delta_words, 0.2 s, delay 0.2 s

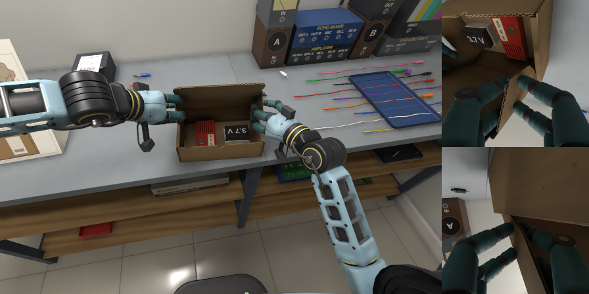R 101 398 431, -49 21 85, -87 -12 -47, 0, tips 18 -9 129, 19 7 129, -19 10 130, -19 -4 127. L -112 369 386, 43 68 59, -90 41 17, 1, tips 18 9 130, 19 -8 129, -19 -10 130, -19 4 126. Base. Head -7 53. Camera 506, 0 80 60, 100 0 0

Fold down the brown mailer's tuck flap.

R left 2 down 11 near 3 tipaway 6 tipleft 1t500504498i500492496m500490495r500506498 L right 3 down 10 near 6 tipaway 5 cw 1 open 9t500505501i500495501m500495500r500505501 B500500500 E499500
